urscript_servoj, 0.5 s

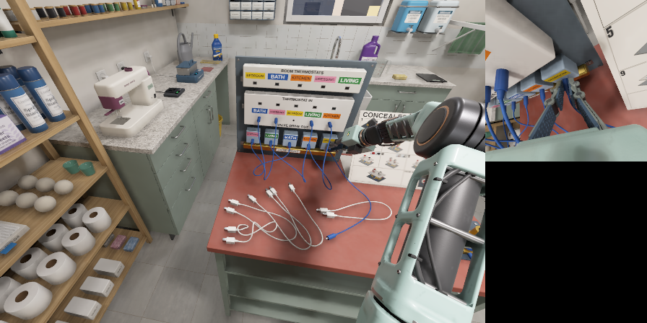R joints 26 49 10 75 48 35 -47, 767 -109 122, 62 34 -71, 1 -90 -43, 13. Torso joints 370. Base. Camera -2 149 637, 76 13 -64, 17 -99 0
servoj([0.4476, 0.8487, 0.1701, 1.3054, 0.8365, 0.6196, -0.8269])
rq_move(231)
set_torso([0.370])
set_base([0.000, 0.000, 0.0000])

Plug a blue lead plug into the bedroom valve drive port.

servoj([0.5090, 0.8551, 0.2822, 1.3823, 0.9445, 0.4642, -0.9876])
rq_move(254)
set_base([0.000, 0.000, 0.0001])
